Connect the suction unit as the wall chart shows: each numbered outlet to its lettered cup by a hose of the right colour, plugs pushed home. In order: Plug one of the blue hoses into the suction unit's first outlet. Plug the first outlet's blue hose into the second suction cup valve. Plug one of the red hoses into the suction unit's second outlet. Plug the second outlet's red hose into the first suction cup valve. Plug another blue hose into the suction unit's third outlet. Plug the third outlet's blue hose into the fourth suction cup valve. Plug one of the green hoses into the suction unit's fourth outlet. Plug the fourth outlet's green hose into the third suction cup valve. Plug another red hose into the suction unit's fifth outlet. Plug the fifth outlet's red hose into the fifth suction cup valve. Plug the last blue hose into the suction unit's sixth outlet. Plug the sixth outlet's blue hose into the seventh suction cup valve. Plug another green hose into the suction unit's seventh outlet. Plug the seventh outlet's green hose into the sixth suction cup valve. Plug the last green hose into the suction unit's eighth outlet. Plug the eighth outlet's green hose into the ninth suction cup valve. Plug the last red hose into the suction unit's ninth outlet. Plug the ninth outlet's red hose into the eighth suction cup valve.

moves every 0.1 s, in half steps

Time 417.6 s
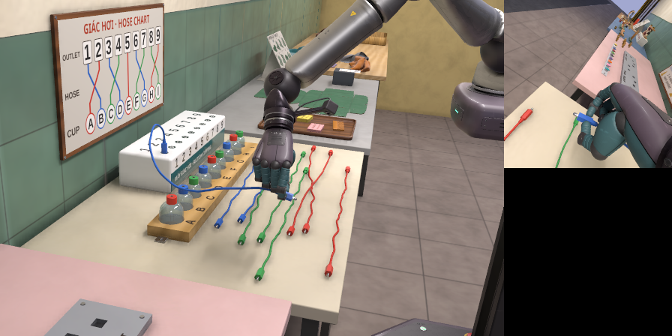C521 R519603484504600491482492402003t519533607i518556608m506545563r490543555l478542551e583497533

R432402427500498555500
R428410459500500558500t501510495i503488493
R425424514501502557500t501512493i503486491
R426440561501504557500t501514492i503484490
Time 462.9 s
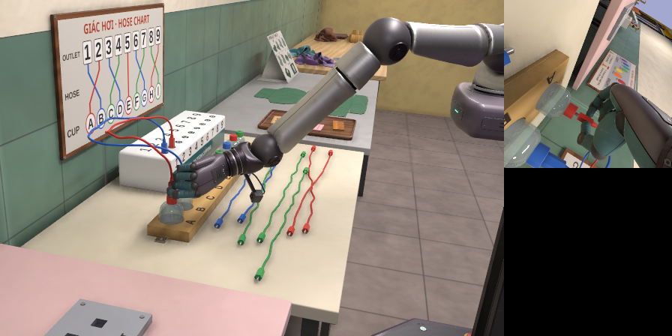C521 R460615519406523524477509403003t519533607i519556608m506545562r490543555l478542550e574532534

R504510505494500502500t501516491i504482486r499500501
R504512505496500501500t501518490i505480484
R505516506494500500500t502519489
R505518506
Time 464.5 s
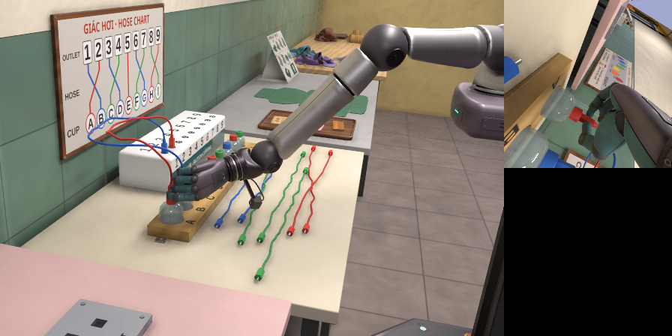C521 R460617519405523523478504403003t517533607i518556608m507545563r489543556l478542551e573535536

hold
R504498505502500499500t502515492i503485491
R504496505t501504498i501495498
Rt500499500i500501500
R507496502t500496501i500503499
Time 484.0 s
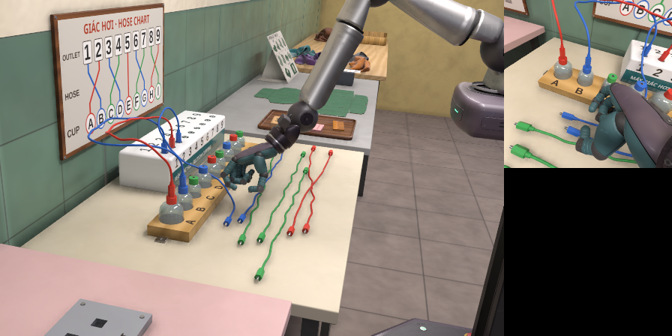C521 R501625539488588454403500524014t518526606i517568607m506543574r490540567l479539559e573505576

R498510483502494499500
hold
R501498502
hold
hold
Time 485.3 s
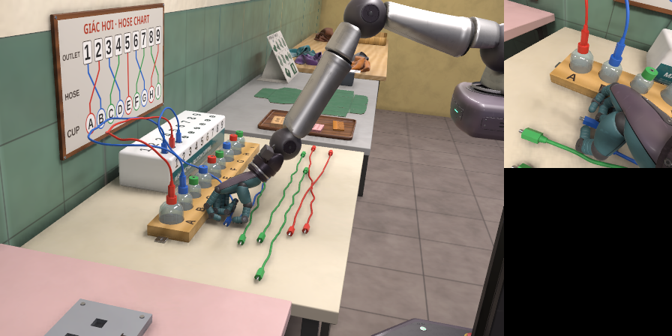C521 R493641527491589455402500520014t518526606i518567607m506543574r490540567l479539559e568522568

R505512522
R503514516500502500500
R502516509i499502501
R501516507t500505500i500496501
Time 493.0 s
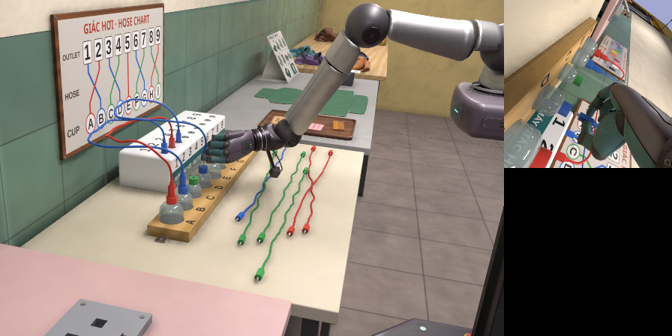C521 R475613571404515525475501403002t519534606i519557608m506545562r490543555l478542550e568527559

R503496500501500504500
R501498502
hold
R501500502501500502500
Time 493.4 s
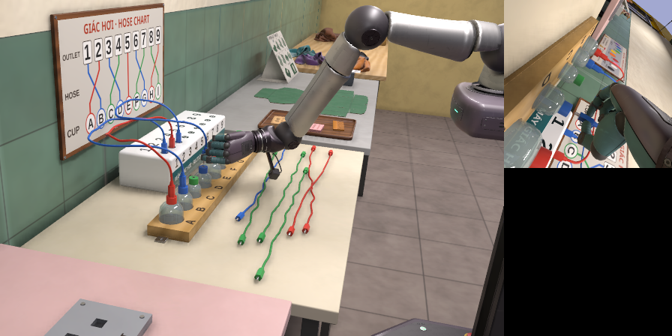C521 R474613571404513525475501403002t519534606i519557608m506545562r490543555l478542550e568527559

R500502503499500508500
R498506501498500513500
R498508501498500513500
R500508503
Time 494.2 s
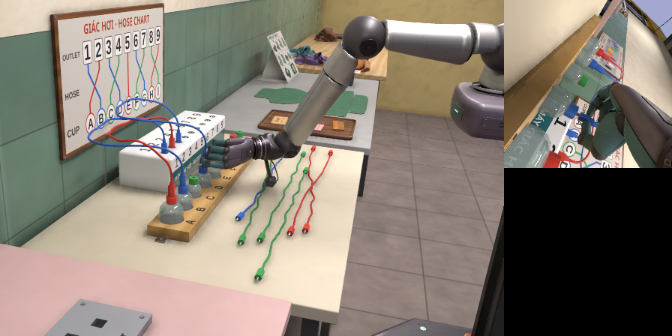C521 R474615571403507525475498403002t519534606i519557608m506545562r490543555l478542550e568533560

R503508500t500509496i502488492r500500501
R501498502t501512494i503486490
Rt501513493i502484488
hold
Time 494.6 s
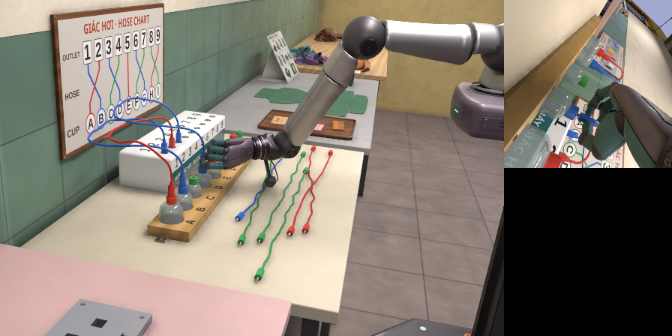C521 R474615571403507525475499403002t517534606i520557608m506545562r490543556l478542551e568533560

Rt503513493
Ri503485489
R503498500
Rt502513494i503486490
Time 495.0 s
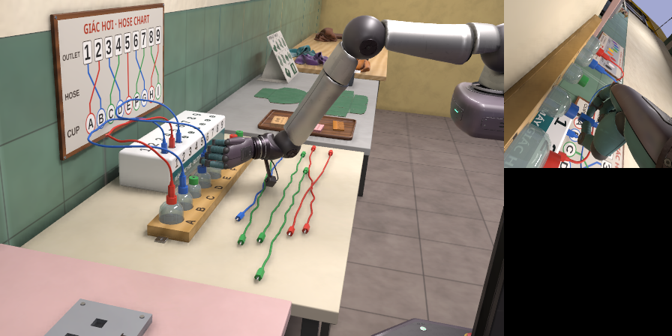C521 R474615571403507525475499403002t519534606i518556608m506545562r490543556l478542551e568533560

Rt501508496i502490493r500500499
hold
hold
R501500502500500503500
R504504502
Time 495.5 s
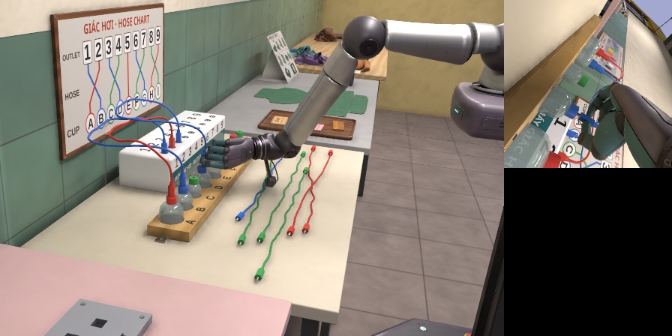C521 R474615571403506525475498403003t518534607i518557608m506545562r490543555l478542550e568533560

R504506502500500503500
R504508502497500503500t501510495i502488492
R501510502t502512494i503486491
R503512503496500501500t502514493i502484489
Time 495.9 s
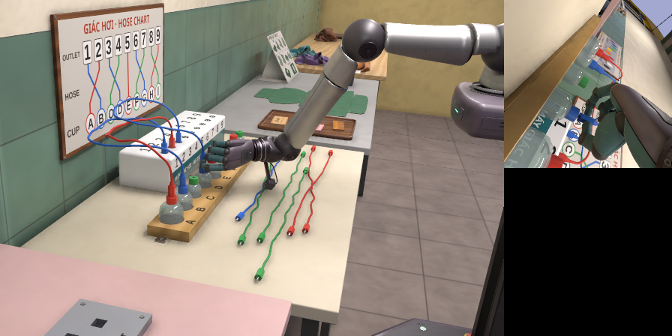C521 R474616571403505525475497403002t517534607i521556608m506545562r490543555l478542550e568535561

R504516505t503516491i500482487
R503514503t505518489i503481485
R503516503t505520488i504480484
R504518502
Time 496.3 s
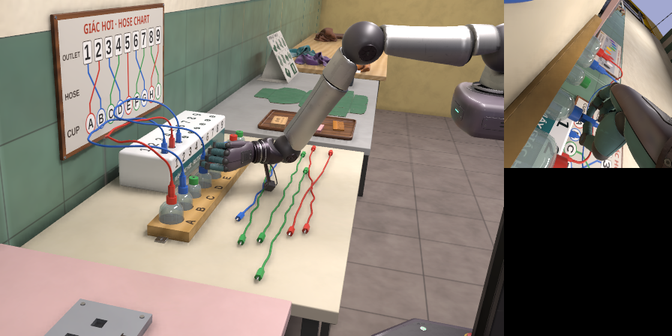C521 R474617571403505525475496403002t516534607i518557608m506545562r490543555l478542550e568536562

R504520502
R504520502500502500500
R504514502
R504514502
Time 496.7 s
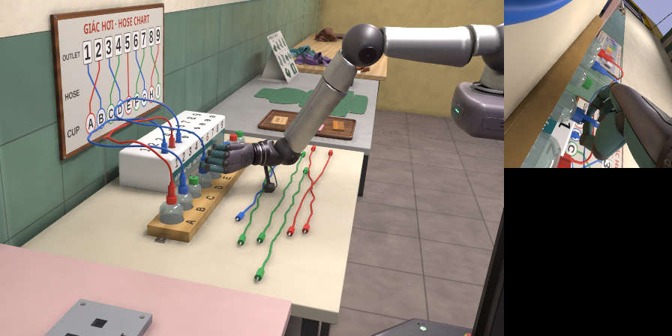C521 R474618571403504525474495403002t516534607i518557608m506545562r490543555l478542550e568538562

hold
R501500502500500500500
hold
hold
hold
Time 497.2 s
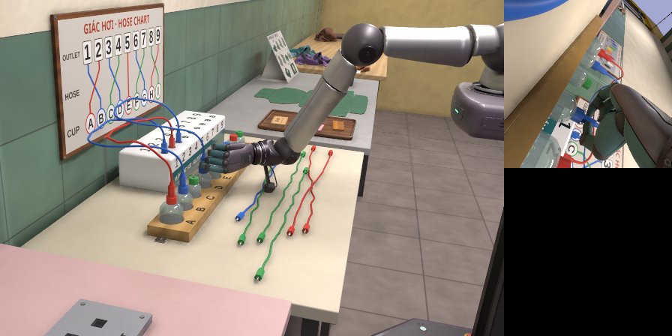C521 R474618571403505525474495403002t516534606i518557608m506545562r490543555l478542550e568537562

R504500502
hold
R504500502500500500500t506516491i504483488
R504498502t502506497i501493496
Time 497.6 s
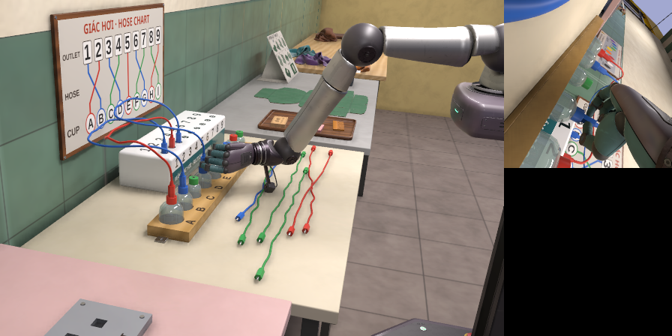C521 R474618571403505525474495403002t516534607i519557608m506545562r490543555l478542550e568537562

R504496502t500499500i500501500
Rt500497501i500503500
R506496500t500495501i500505500
R523492496497502500500t500491501i499511499m500499505r500499502l500499501
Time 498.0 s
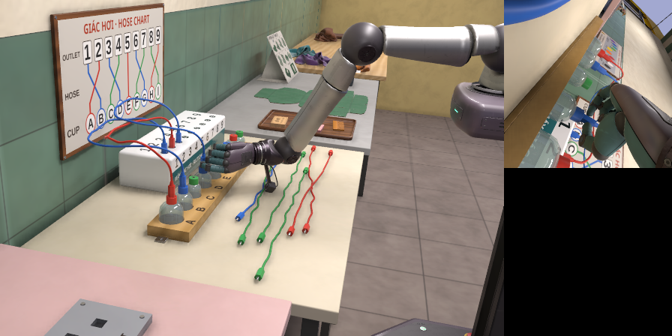C521 R474618571403505525474496403007t516531607i518560608m506545562r490543555l478542550e568537561

R548488488497504500500t501494500i499509499m500499506r500498506l501498505
R587484478493514495500t501498499i499505500m500500506r500498504l500498504
R617480471489524493500m500500506r500498507l501498506
R641478468484536490500m500500505
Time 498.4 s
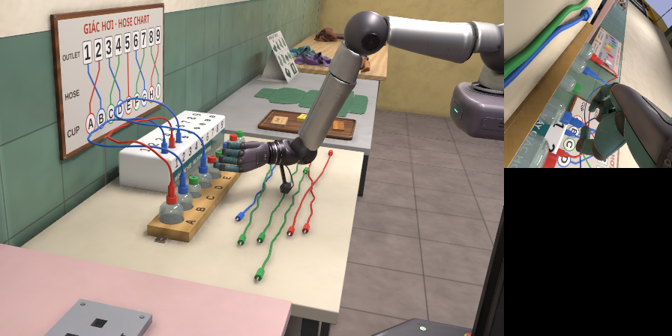C521 R484616569405507530470494405016t517526607i517568608m506544569r490541560l478540554e568528557

R650480472481542487500m500499504r500499504l501499504
R638484495479548484500r500500502
R620488526480550483500m500500501r500500502
R594494564479552481500m500500501
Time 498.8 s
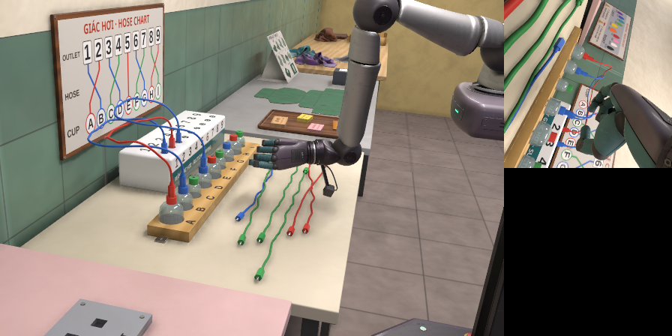C521 R511613567418521554443486419014t517527606i517568608m506543573r490540565l479539559e570516553

R574500592479552481500
R553506620477552483500
R536508638477550483500
R525510652477550483500e508468586
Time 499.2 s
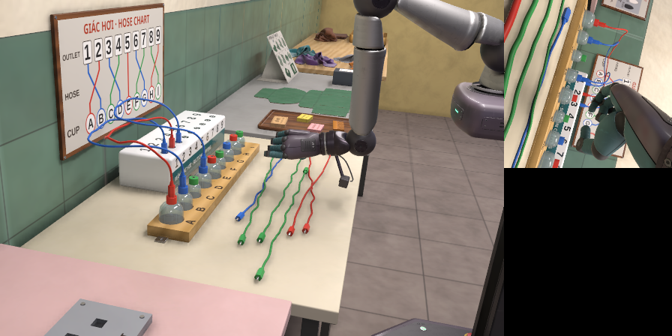C521 R522615587441538571420485442014t517527606i517568608m506543574r490540566l479539559e571509563

R515510659479550484500e512468590
R510514662480550483500e515474588
R507514665479550484500e518478582
R509516664479550484500e518482577
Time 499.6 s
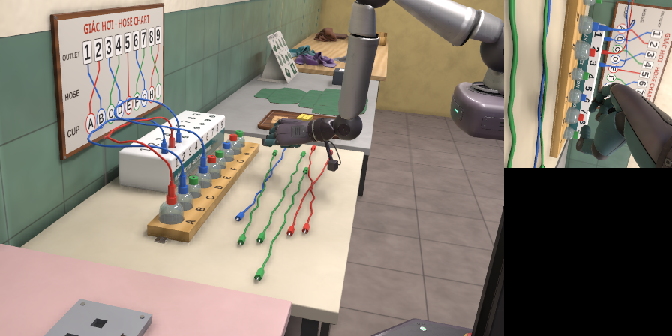C521 R525618615468552579405488470014t517527606i517568608m506543574r490540566l479539559e573505578

R509514661480552486500e519488571
R510514653481550487500
R509512640482546489500
R509510621484540490500
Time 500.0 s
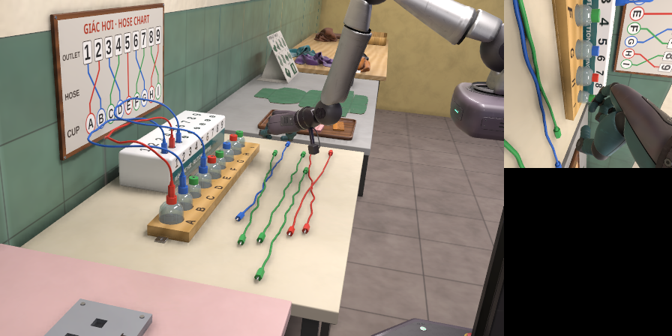C521 R527621642497563578400494501014t517527606i517568608m506543574r490540566l479539559e576504590

R509508603487534490500
R507506579489526493500
R506504556493518495500
R505500533
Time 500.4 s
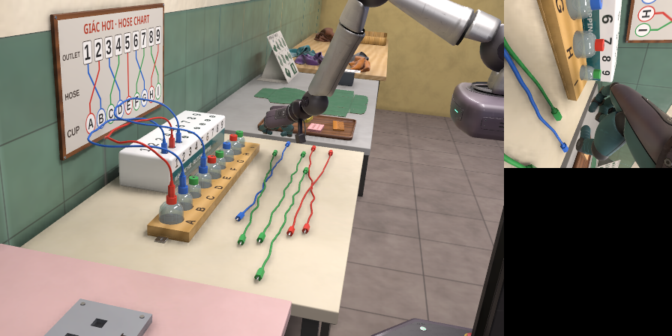C521 R529623657513568572402499519014t517527606i517568608m506543574r490540566l479539559e577505594

R503500516499504498500
hold
hold
hold
R502498499
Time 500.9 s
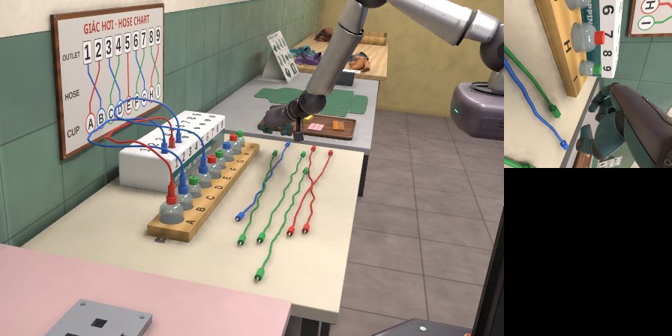C521 R529623659515568571402500521014t517527606i517568608m506543574r490540566l479539559e577506594

hold
R502498499
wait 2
R496544498500498500500
R492584499500496500500e484576521
R493598498500496500500
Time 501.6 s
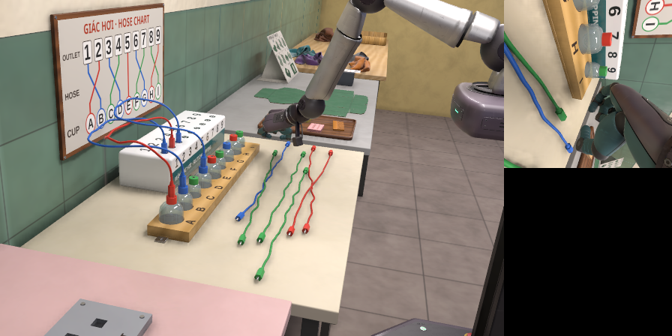C521 R528630659515568571402500520014t517527606i517568608m506543574r490540566l479539559e575511595

R496574501
R499550498
R502534499
R502524499500498500500
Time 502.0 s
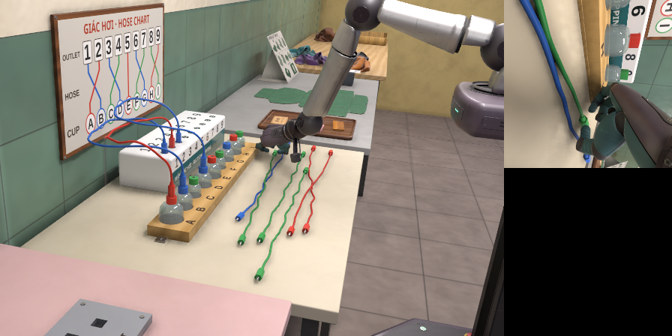C521 R527639659513568572402499519014t517527606i517567608m506543574r490540566l479539559e574521597

R502524499t501505500i501495500
hold
R501520502t500504500i501495500
Ri500495500
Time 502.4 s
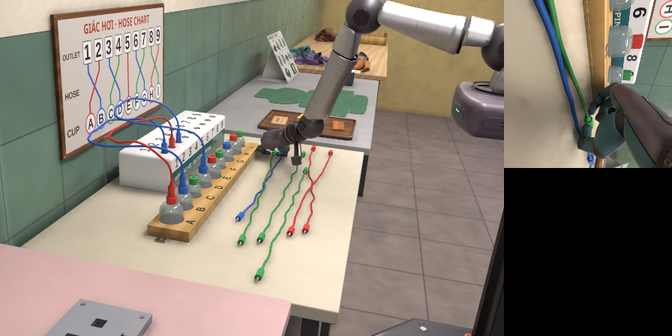C521 R527641659511568572402498517008t516530606i518561607m506543574r490540566l479539559e574522598

Rt501502500i500495500
Rt501503500
Rt502500500i500500501
R506512500t502508496i501494497m500500499r500500499l500501499
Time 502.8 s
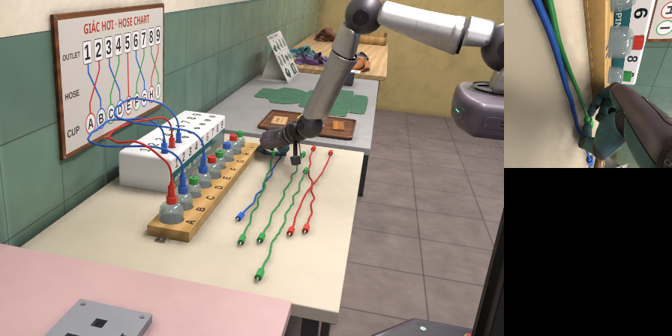C521 R527641659511568572401498517005t516531607i518558607m506543574r490540566l479539559e574523598

Rt503515493i503487493m500500497r500500497l500501498
Rt504520489i504483489l501500497
Rm500500497r500500497l501500497
Ri504483490m500500497r500500497
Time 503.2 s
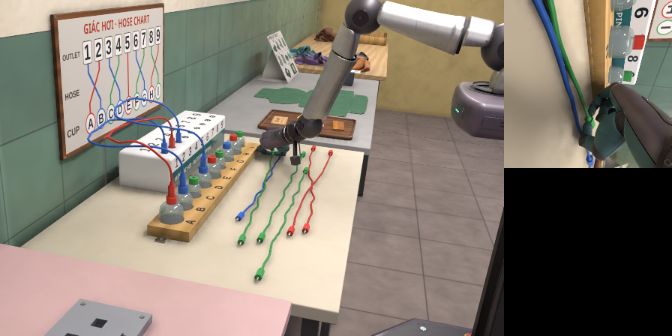C521 R527641659512568572402499517003t516533606i518558607m507544571r490540563l479539557e574523598

Rm500500497r500500497l500500498
Rm500500497r500500497l500500498
R506510500
R506500500t504519489i504482489m500500497r500501497l500501498
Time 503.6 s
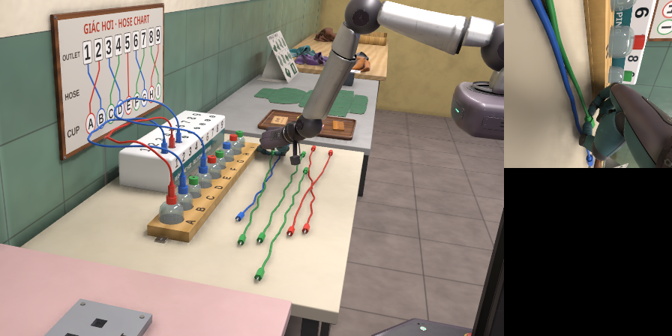C521 R527641659512568572402499518003t516533606i518558607m507544567r490540560l479539554e574523598

R506484500
R506466500
R504448502t503518489i504483490m500500497r499501498l500501499
R503456500t501514492i503487493l500501498
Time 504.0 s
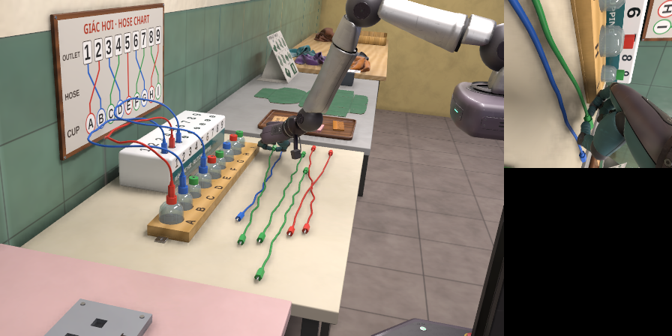C521 R527636659513568572402500518003t519533607i518557607m507544564r490541557l479541552e574518597

R503476500t500510495i502491496
Rm500501499r500501499l500501499
Rr500502499
hold
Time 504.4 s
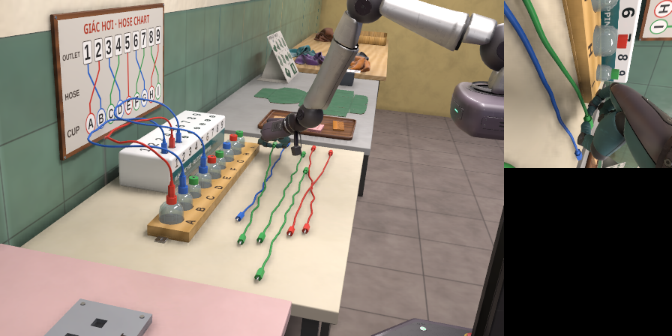C521 R527634659513568572402500518003t519533607i520557608m507545563r490542556l478542551e575515596

R502494499498500501500
R499476498494504505500t500511494i501490495
R497454497488508510500
R495436497484512511500
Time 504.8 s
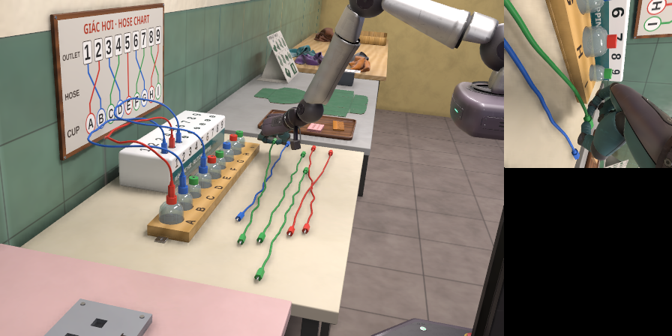C521 R527629658513572569402497521003t518533607i520557608m507545563r490543555l478542551e576512597

R493426495480514514500i501490494
R489402493474518519500e542410512
R485376492467524526500
R481360487464528531500t501512493i502489493
